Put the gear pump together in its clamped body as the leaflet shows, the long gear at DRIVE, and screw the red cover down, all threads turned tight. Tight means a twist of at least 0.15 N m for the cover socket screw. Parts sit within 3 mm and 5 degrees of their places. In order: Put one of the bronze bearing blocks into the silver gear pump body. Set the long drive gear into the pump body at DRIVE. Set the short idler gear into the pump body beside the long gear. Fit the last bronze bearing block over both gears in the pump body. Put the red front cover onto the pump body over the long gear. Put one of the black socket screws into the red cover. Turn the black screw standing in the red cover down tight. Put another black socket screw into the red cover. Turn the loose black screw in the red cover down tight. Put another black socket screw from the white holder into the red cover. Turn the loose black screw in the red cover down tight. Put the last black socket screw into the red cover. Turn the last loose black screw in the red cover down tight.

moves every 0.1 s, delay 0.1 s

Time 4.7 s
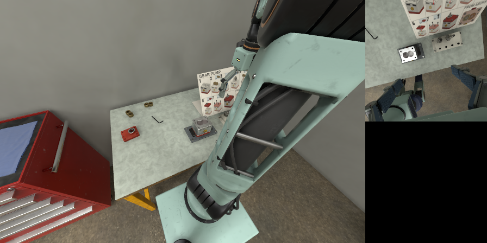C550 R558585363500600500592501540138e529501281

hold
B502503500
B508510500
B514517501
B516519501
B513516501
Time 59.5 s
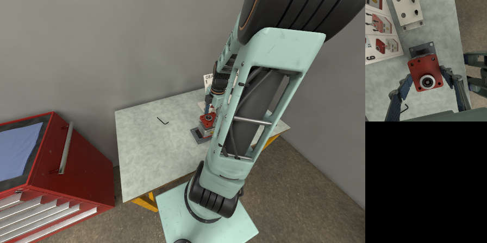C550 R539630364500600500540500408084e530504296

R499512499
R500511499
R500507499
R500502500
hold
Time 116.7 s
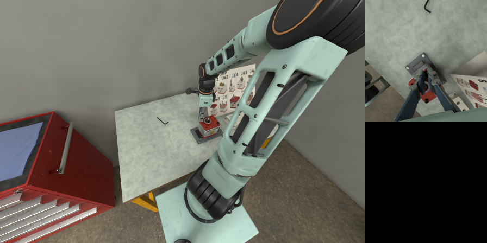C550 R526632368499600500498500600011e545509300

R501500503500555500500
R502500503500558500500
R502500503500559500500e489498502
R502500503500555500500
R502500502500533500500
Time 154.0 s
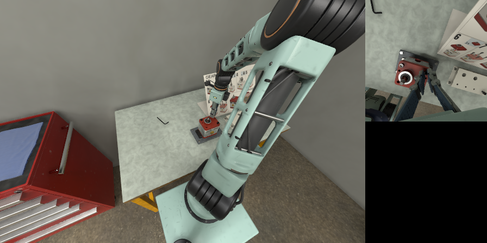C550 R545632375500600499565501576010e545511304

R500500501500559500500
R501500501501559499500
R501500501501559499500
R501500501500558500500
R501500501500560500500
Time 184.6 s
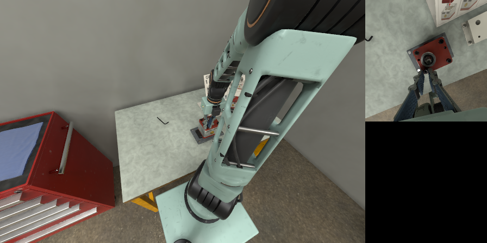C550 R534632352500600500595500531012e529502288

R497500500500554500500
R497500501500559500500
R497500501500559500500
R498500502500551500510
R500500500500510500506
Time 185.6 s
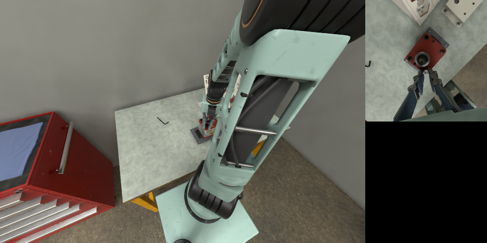C550 R533632352500600500600500491017e528502288

R500500500500490500500
R498500500500534500500
R497500500500555500500
R497500500500560500500
R497500501500560501500
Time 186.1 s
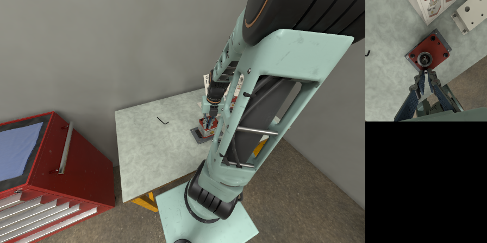C550 R533632352500600500599500487011e528502288

R498500501500552501510
R499500500500510500506
R501500499500465500500
R503500499500445500500
R504500499500441500500
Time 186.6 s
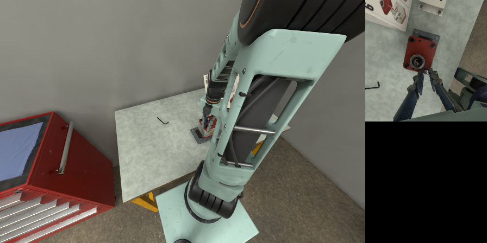C550 R532632352500600500587500450017e527502288

R503500500500441500500
R502500500500450500483e507501499
R501500500500490500500
R499500500500534500500
R497500500500555500500
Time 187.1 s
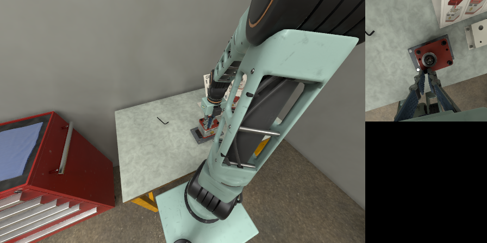C550 R533632352499600500596501527011e529502288

R497500501500560500500
R497500501500558500500
R498500501500551500510
R500500500500510500506
R501500499500466500500
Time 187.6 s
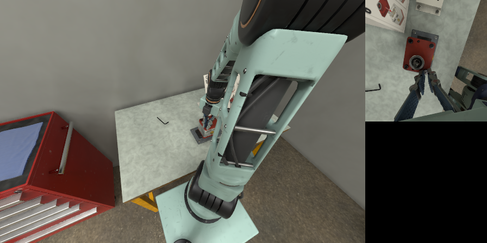C550 R532632353500600500573500432011e527502288

R503500499500445500500
R503500499500442500500
R503500500500441500500
R503500500500448500483
R500500500500490500500
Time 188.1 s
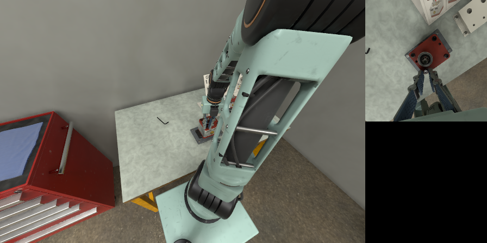C550 R533632352500600500599500514017e528502288

R498500500500534500500
R497500500500555500500e500500500
R497500501500559500500
R497500501500560501500
R498500502500551501510
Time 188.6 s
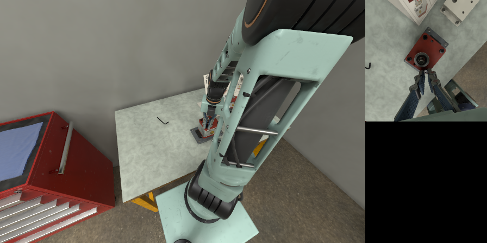C550 R533632352500600500594500466010e528502288

R500499500500509500506
R501500499500466500500
R503500498500445500500
R503500499500442500500
R503500500500441500500
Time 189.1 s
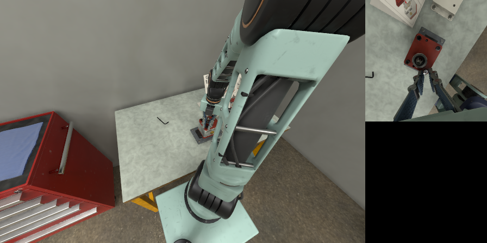C550 R533632352500600500595500470017e528502288

R502500501500450500483
R501500500500490500500
R498500500500534500500
R497500500500555500500
R497500500500559500500
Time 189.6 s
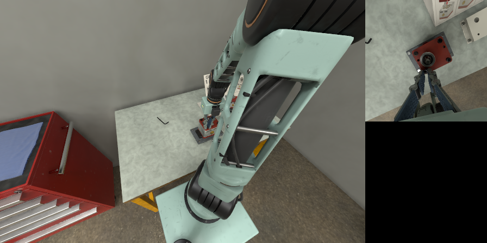C550 R533632352500600500600500509011e528502288

R497500501500558500500
R498500501500552500510
R500500500500511500506e503500500
R501500499500466500500
R503500499500445500500
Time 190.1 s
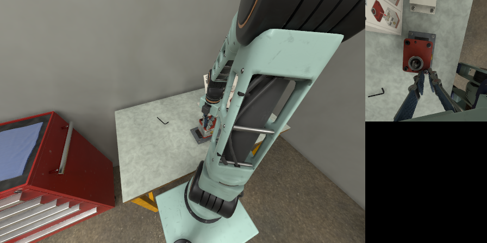C550 R532632353500600500575500434017e527502289

R503500499500441500500
R503500500500441500500
R503500500500448500483
R500500500500491500500
R498500500500534500500
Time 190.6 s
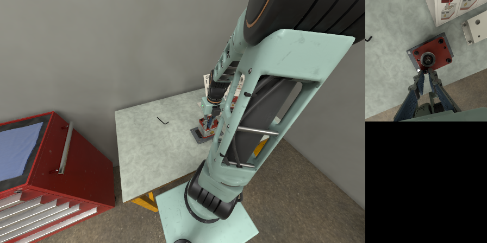C550 R534632352500600500595500531012e529502288

R497500500500555500500
R497500501500559500500
R497500501500559501500
R498500502500555501500
R499500501500534500500
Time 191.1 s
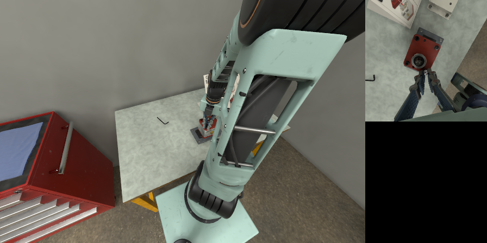C550 R532632353500600500583500445010e527502288

hold
hold
R500500500
R500500500500496500510
R501500499500476500506
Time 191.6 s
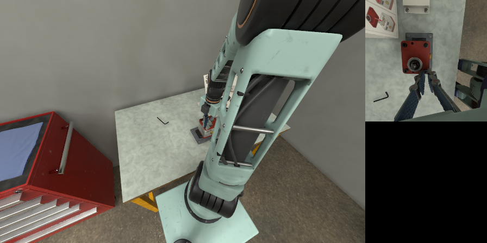C550 R532632353500600500563500423010e526502289

R502500498500454500500e506500497
R503500498500444500500
R503500499500441500500
R502500500500441500500
R502500501500449500483
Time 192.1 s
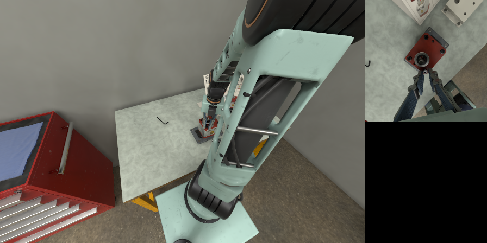C550 R533632352500600500600500491017e528502288

R501500501500490500500
R498500500500534500500
R497500500500555500500
R497500501500558500500
R497500501500559500500
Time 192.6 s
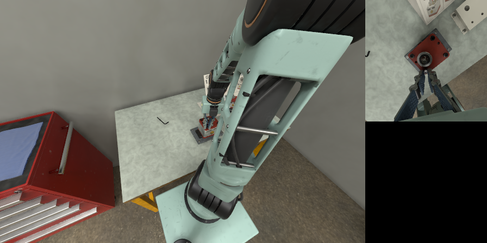C550 R533632352500600500599500486011e528502288

R498500502500550500510
R500500500500509500506
R502500499500465500500
R503500498500445500500
R503500499500441500500e507500498
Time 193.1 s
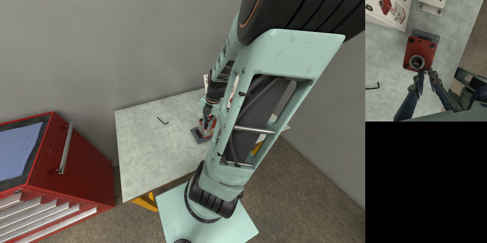C550 R532632353500600500586500450017e527502289

R503500500500441500500
R503500500500450500483
R500500500500491500500
R498500500500534500500
R497500500500555500500
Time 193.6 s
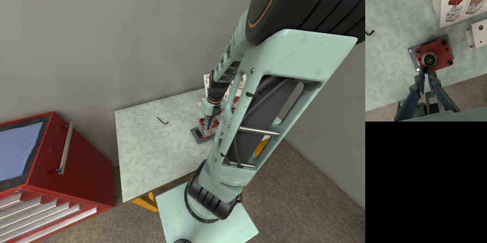C550 R534632352500600500596500527011e529502288

R497500501500560500500
R497500502500559501500
R498500502500551501510
R500500501500509500506
R502500499500465500500
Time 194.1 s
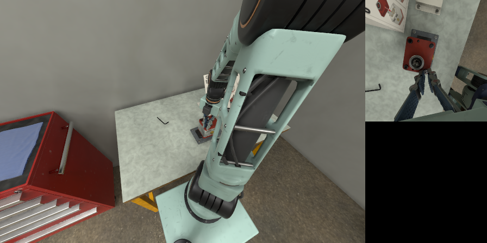C550 R532632353500600499573500431012e527502289

R503500498500445500500
R503500499500441500500
R503500500500441500500
R502500500500449500483e507500499
R500500500500490500500
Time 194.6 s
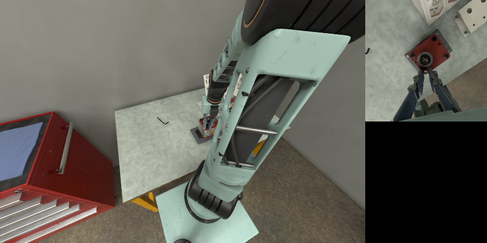C550 R533632352500600500599500513017e528502288

R499500499500534500500
R497500500500555500500
R497500500500558500500
R497500501500558500500
R498500501500550500510
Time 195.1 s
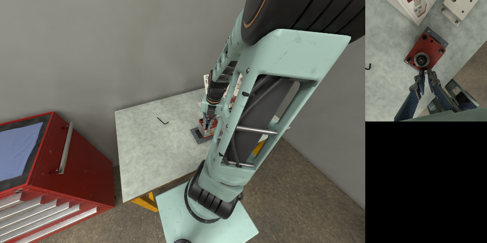C550 R533632352500600500593500465010e528502288

R499500500500510500506
R501500499500465500500
R503500499500445500500
R503500499500441500500
R503500500500441500500
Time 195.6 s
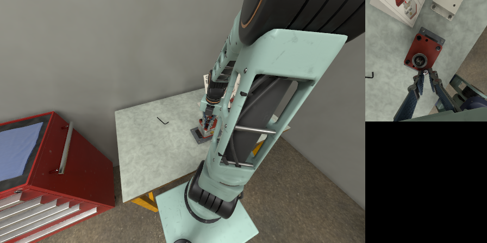C550 R533632352500600500595500470017e527502289

R503500500500448500483
R501500500500490500500
R498500500500535500500
R497500500500556500500e500500500
R497500501500559500500
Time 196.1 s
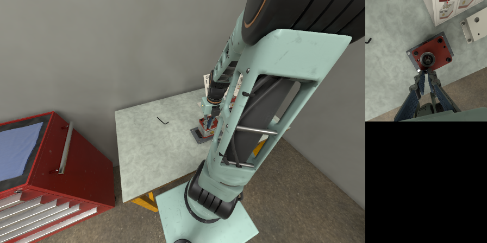C550 R533632352500600500600500509011e528502288

R497500501500560501500
R498500502500552501510
R500500500500511500506
R502500499500465500500
R502500498500445500500
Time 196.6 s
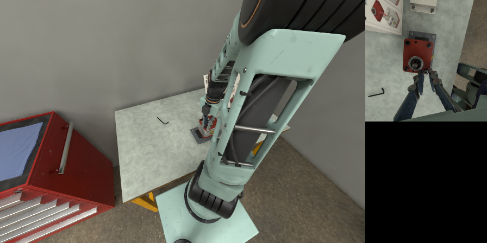C550 R532632353500600499576500435017e527502289

R503500499500442500500
R503500500500440500500
R502500501500449500483
R500500500500490500500
R498500500500534500500
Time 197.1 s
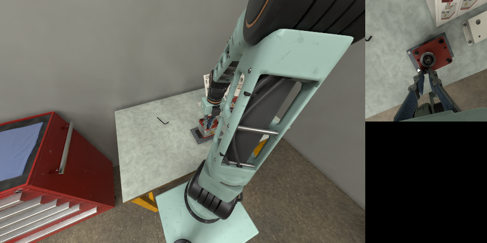C550 R533632352500600500595500531012e529502288

R497500500500555500500
R497500500500558500500
R497500501500558500500
R498500501500550500510
R499500500500511500506
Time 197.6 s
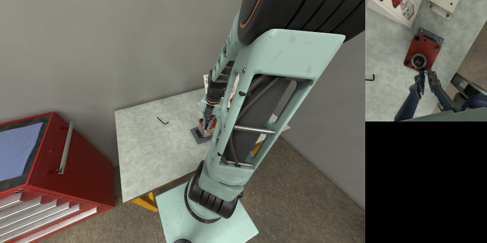C550 R532632353500600500584500446010e527502289

R501500499500466500500e506500498
R503500499500445500500
R504500499500442500500
R503500500500441500500
R503500500500448500483
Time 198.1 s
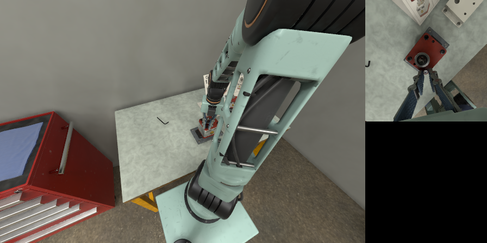C550 R533632352500600500600500491017e528502288

R501500500500490500500
R498500500500535500500
R497500500500555500500
R497500501500558500500
R497500502500559500500
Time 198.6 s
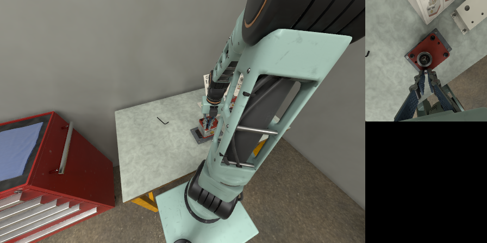C550 R533632352500600500599500486011e528502288

R498500502500554501500
R499500501500535500500
R500500501500512500500
hold
R500500500
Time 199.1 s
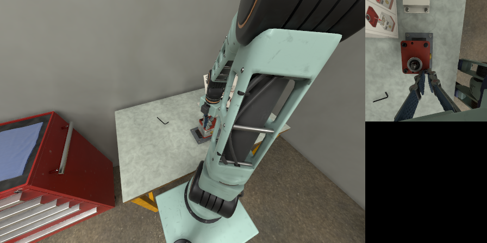C550 R532632353500600499563500423010e527502289

R500500500500496500510
R501500499501476500506
R502500498501453500500
R502500498500444500500
R503500500500442500500e507501499
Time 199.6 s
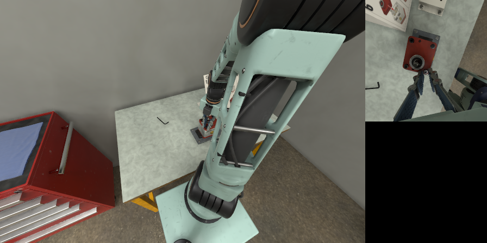C550 R532632352500600500587500450017e527502288

R503500500500440500500
R503500500500450499483
R500500500500491500500
R498500500500534500500
R497500500499554500500
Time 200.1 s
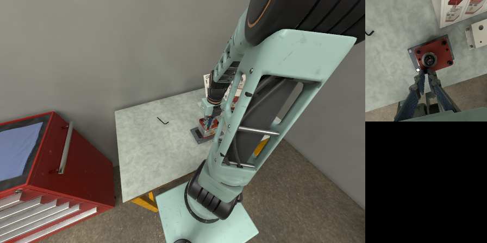C550 R534632352499600500596500526011e529502288

R497500501499559500500
R497500501500560501500
R498500501501550500510
R500500500500510500506
R501500499500466500500
